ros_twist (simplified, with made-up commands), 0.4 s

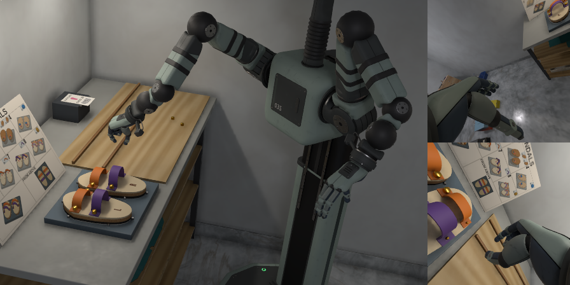R 534 -328 144, -18 -19 -96, 71 -71 1, 13, tips 13 21 104, 13 58 105, 5 36 62, -9 34 55. L 327 416 297, -1 -1 -100, -100 -1 1, 81, tips 13 10 103, 18 -89 104, 3 -90 105, -11 -90 102. Base. Camera 1247 1149 1051, -52 -71 -48, -83 55 9

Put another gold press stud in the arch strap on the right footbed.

right_twist: {linear: {x: -0.198, y: -0.206, z: 0.004}, angular: {x: 0.12, y: -0.12, z: 0.01}}
right_gripper: {position: 0.013}
right_thumb: {thumb_x: 0.000, thumb_y: 0.000, thumb_z: 0.000}
right_index: {index_x: 0.000, index_y: 0.000, index_z: 0.000}
right_middle: {middle_x: 0.000, middle_y: 0.000, middle_z: 0.000}
right_ring: {ring_x: 0.000, ring_y: 0.000, ring_z: 0.000}
left_twist: {linear: {x: 0.001, y: 0.000, z: 0.000}, angular: {x: 0.00, y: 0.00, z: 0.00}}
left_gripper: {position: 0.081}
left_thumb: {thumb_x: 0.000, thumb_y: 0.000, thumb_z: 0.000}
left_index: {index_x: 0.000, index_y: 0.000, index_z: 0.000}
left_middle: {middle_x: 0.000, middle_y: 0.000, middle_z: 0.000}
left_ring: {ring_x: 0.000, ring_y: 0.000, ring_z: 0.000}
cmd_vel: {linear: {x: 0.000, y: 0.000}, angular: {z: 0.000}}
